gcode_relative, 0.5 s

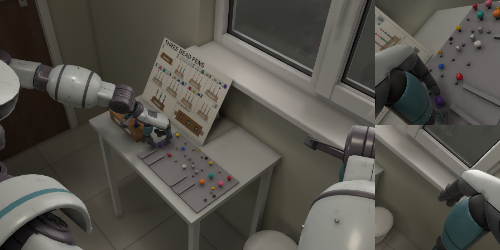R 594 -582 1175, -1 0 -100, 100 0 -1, 119, tips 21 -14 152, 30 130 154, 6 130 155. L 745 135 755, 3 -2 -100, -75 66 -4, 14, tips 22 -33 153, 23 -82 155, 9 -54 93. Base. Camera -16 -640 1823, 57 47 -67, 64 -77 0

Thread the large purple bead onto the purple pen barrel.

T2 G91 G1 X0.1 Y-0.7 Z-1.2 A0.0 B0.0 C0.0 S6.6
T2 M100 (thumb) -0.1 -6.2 0.0
T2 M100 (index) 1.4 4.3 0.0
